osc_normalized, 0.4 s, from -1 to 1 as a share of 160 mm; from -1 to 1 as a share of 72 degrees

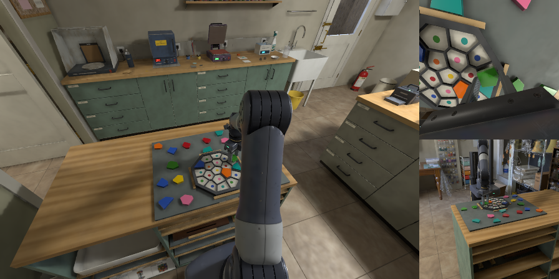R 526 -154 914, 0 0 -100, 47 -88 -1, 44. Base. Camera 22 129 1532, 72 -22 -66, -29 -96 0

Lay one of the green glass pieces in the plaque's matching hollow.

[0.001, 0.000, -0.016, 0.000, 0.000, 0.000, 0.26, 0.000, 0.000, 0.000]
